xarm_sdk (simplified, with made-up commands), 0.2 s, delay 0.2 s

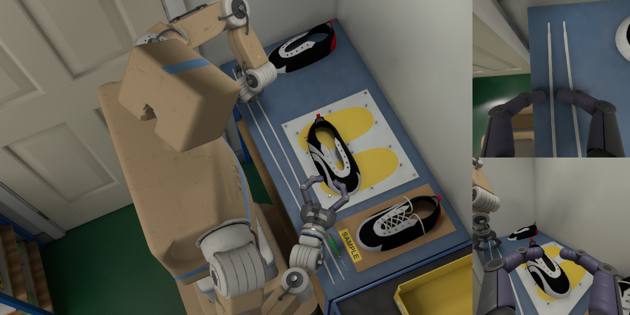R 334 -59 210, 64 77 -6, 77 -64 0, 24, tips 0 -20 131, 0 20 131. L 246 396 2, 2 42 -91, 100 -3 0, 16, tips 0 17 130, 0 -16 131. Base. Camera 51 -580 1660, 5 43 -90, 92 -37 -12
right.set_servo_cartesian([333.6, -59.0, 210.0, 176.7, -86.3, 53.4])
right.set_gripper_position(161)
right.move_thumb(0.0, -20.4, 130.6)
right.move_index(0.0, 20.1, 130.7)
left.set_servo_cartesian([245.9, 396.2, 1.8, 179.8, -25.1, 88.1])
left.set_gripper_position(110)
left.move_thumb(0.0, 16.7, 130.2)
left.move_index(0.0, -16.3, 130.6)
base.move(0.0, 0.0, 0.0)

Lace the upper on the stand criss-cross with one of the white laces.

right.set_servo_cartesian([333.7, -59.0, 210.1, 176.6, -86.3, 53.6])
right.set_gripper_position(163)
right.move_thumb(0.0, -20.5, 130.8)
right.move_index(0.0, 20.4, 130.9)
left.set_servo_cartesian([245.7, 396.4, -1.2, 179.8, -25.0, 88.1])
left.set_gripper_position(99)
left.move_thumb(0.0, 14.1, 130.2)
left.move_index(0.0, -13.9, 130.6)
base.move(0.1, 0.0, 0.0)
